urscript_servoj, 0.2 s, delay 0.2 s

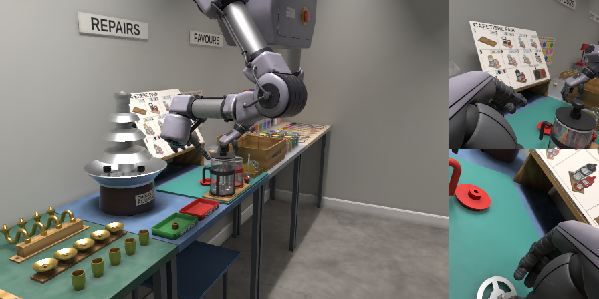R joints 6 27 67 65 -64 -79, 418 -398 75, 0 0 -100, 57 82 0, 18, tips 15 31 124, 22 63 125, 5 64 125, -11 40 66, -27 38 59. L joints -45 5 131 68 -55 -30, 200 82 242, -6 -73 -68, -92 31 -25, 96, tips 15 10 124, 26 -103 125, 5 -104 125, -16 -104 121, -39 -101 104. Torso joints 648. Base. Camera -552 973 513, 57 -79 -23, -81 -59 1
servoj([0.1053, 0.4691, 1.1758, 1.1385, -1.1139, -1.3753]) # right
rq_move(207) # right
set_thumb([0.015, 0.031, 0.124]) # right
set_index([0.022, 0.063, 0.125]) # right
set_middle([0.005, 0.064, 0.125]) # right
set_ring([-0.011, 0.040, 0.066]) # right
set_little([-0.027, 0.038, 0.059]) # right
servoj([-0.7848, 0.0944, 2.2864, 1.1923, -0.9571, -0.5171]) # left
rq_move(0) # left
set_thumb([0.015, 0.010, 0.124]) # left
set_index([0.026, -0.103, 0.125]) # left
set_middle([0.005, -0.104, 0.125]) # left
set_ring([-0.016, -0.104, 0.121]) # left
set_little([-0.039, -0.101, 0.104]) # left
set_torso([0.648])
set_base([0.000, 0.000, 0.0000])

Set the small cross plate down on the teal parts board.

servoj([0.1526, 0.4445, 1.0554, 1.1445, -1.0893, -1.4569]) # right
servoj([-0.7841, 0.0927, 2.2866, 1.1889, -0.9591, -0.5145]) # left
set_index([0.026, -0.104, 0.125]) # left
set_little([-0.040, -0.101, 0.104]) # left
